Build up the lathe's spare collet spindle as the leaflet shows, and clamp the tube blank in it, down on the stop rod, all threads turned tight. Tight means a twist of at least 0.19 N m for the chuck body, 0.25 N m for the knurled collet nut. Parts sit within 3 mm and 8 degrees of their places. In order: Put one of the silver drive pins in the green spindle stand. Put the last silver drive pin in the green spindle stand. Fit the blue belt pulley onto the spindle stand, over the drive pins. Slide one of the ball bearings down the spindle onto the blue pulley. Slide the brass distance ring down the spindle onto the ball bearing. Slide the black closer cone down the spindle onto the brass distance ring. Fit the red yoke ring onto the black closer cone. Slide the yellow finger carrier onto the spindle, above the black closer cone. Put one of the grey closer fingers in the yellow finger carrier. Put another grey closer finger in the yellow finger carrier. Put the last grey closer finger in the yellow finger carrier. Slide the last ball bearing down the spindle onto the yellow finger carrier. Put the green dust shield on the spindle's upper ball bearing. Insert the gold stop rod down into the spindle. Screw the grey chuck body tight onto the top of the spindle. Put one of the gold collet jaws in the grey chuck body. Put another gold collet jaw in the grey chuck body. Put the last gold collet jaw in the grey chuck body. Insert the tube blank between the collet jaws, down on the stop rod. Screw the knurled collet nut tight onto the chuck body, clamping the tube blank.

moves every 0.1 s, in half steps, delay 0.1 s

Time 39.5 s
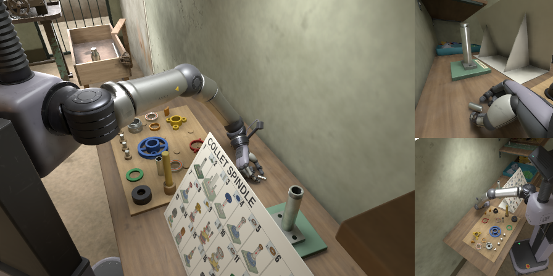C539 R540680422566567466455500411015t513520604i513559606m506537562r491534555e482596432

Rt500501500
hold
Rt499501500
hold
R498502501i499500499
hold
R498504501
Rt498501500
Rt499503500i500498500
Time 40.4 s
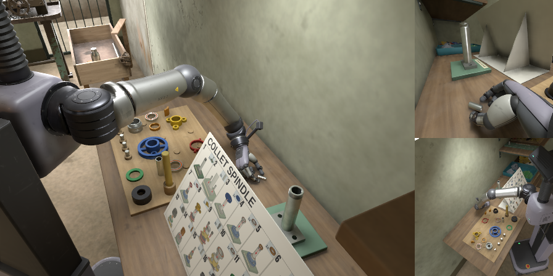C539 R539681422566567467455500411015t514520604i513559605m506537562r491534555e482597432

Rt499507498i500494499m500500498r500500498
Rt500512497i501490498m500500497
Rr500500497
R499500503t500506499m500500497
R498496501m500500497r500500498
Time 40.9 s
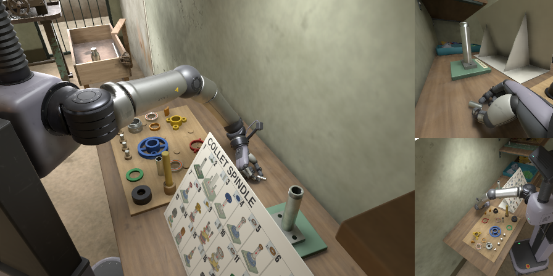C539 R539681422566567467455500411002t514529602i514552603m506537560r491534553e482597432

Rt499501500i500498500r500500498
Rm500500497r500500498
Rt499499501i500501501r500500498
Rr500501499
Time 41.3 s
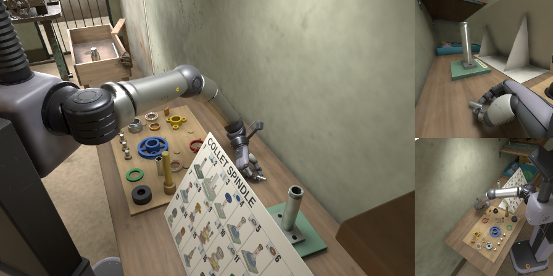C539 R540681422566567467455500411002t514530603i514551604m506537557r491534551e482597432

hold
Ri499499500m500500501
Rt499500500
Ri500498500r500500501
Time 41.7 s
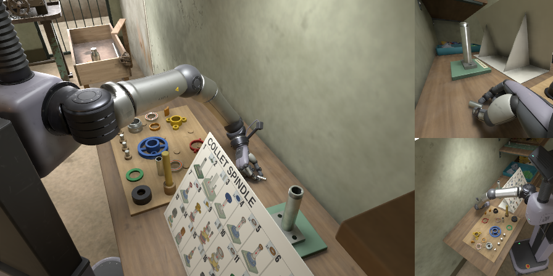C539 R539681423566567467455500411003t514529604i513552605m506537556r491534550e482596432

Rt499501500m500500501
hold
hold
Ri500498500
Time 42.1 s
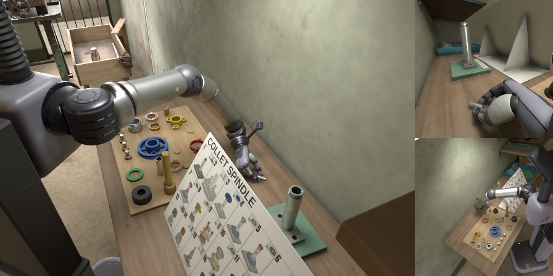C539 R539681423566567467455500411002t513529604i513552605m506536557r491534551e482596432

Rt500502500
hold
R499496498i500497499
R499486498
R499470498t499503499
R497446499
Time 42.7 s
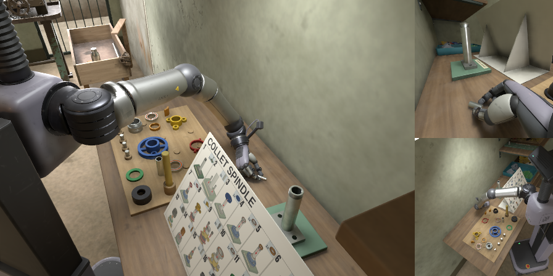C539 R540680423566567467455500411002t513529604i513551605m506536557r491534551e482596432

R497426499500498500500e492428508
R499420492504488509500
R503424481509476520500t501503499
R505440467513464534500
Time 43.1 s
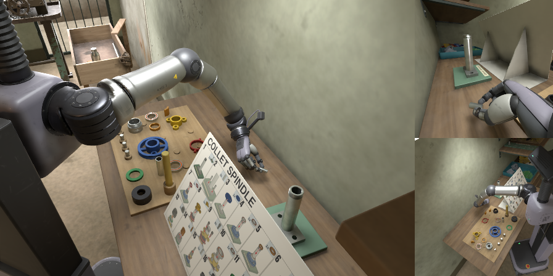C539 R540669422566569470458500409001t512530604i513551605m506537557r491534551e481585433

R507458457513456544500t501502500
R507474453511450550500
R510482449508448553500m500500501
R509486448506448552500
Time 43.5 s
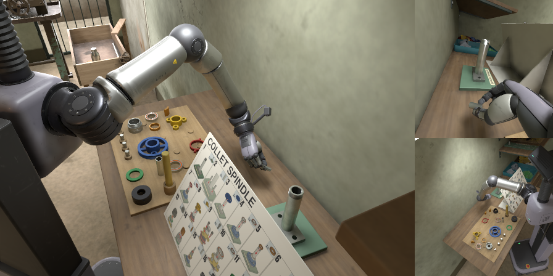C539 R541663416552585490481500402001t513530604i513551605m506537557r491534551e484568425

R511488447502448554500i500498500
R511492447497448552500r500500501
R513494446495448553500
R514496448490448551500t500503499i500497499e531490427
